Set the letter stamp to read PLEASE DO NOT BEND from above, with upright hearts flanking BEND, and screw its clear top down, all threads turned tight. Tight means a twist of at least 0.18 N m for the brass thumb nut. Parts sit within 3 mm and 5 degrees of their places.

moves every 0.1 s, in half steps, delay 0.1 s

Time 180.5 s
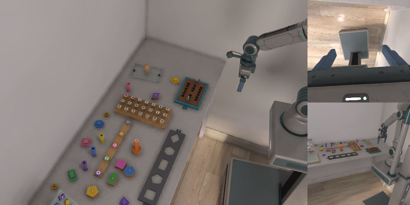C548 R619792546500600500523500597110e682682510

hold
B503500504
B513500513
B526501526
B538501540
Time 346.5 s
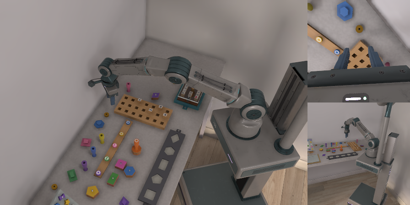C548 R455829538501600500453500588044e532745509

R485582495498488501500
R497558499
R500534500501498502500
R501514502
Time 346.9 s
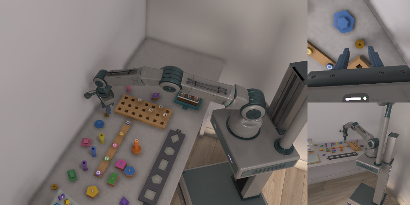C548 R452844537501600500447501585044e529754510

hold
hold
R500500500
R500502500
R498510501
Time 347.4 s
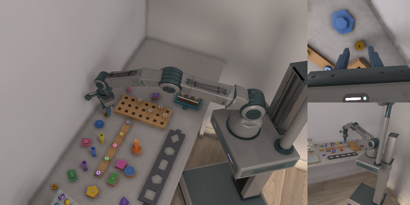C548 R452845537500600500447500585044e529754510

R499518503
R501528502
R500530500
R500526500
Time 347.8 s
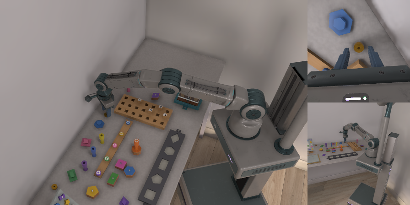C548 R452850537500600500447500585044e529758511

R498520501
hold
R500502500
hold
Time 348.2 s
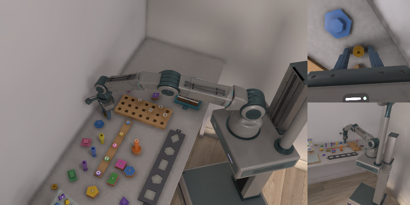C548 R452853537500600500447500585044e528760511

hold
R500500500500500500460
R500500500500500500460
R500500500500500500460
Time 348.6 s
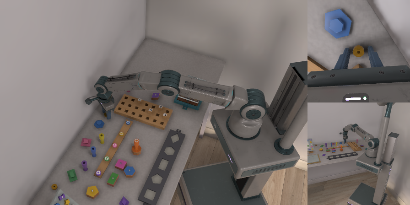C548 R452853537500600500447500585025e528760511

R500500500500500500490
R502498499500500500490
R502486499500500500490
R500470500
